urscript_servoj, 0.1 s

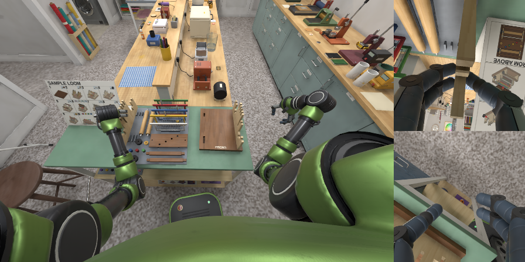R joints 49 22 109 43 -106 120, 477 -554 175, 14 -11 -98, -86 -50 -6, 46, tips 0 -32 146, 12 31 147, -12 31 147. L joints 12 16 105 -23 -75 -99, 680 347 151, 62 -15 -77, 18 98 -5, 8, tips 0 13 146, 12 -11 147, -12 -12 147. Torso joints 648. Base. Camera 101 -13 779, 51 -9 -85, -17 -99 0
servoj([0.8480, 0.3818, 1.9032, 0.7447, -1.8452, 2.0863]) # right
rq_move(161) # right
set_thumb([0.000, -0.032, 0.146]) # right
set_index([0.012, 0.031, 0.147]) # right
set_middle([-0.012, 0.031, 0.147]) # right
servoj([0.2040, 0.2876, 1.8302, -0.4086, -1.3049, -1.7364]) # left
rq_move(239) # left
set_thumb([0.000, 0.013, 0.146]) # left
set_index([0.012, -0.011, 0.147]) # left
set_middle([-0.012, -0.012, 0.147]) # left
set_torso([0.648])
set_base([0.000, 0.000, 0.0000])

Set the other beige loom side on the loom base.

servoj([0.8486, 0.3814, 1.9042, 0.7453, -1.8457, 2.0863]) # right
servoj([0.2041, 0.2869, 1.8319, -0.4087, -1.3054, -1.7366]) # left
rq_move(255) # left
set_thumb([0.000, -0.019, 0.127]) # left
set_index([0.012, 0.013, 0.133]) # left
set_middle([-0.012, 0.015, 0.133]) # left
set_base([0.000, 0.000, -0.0003])
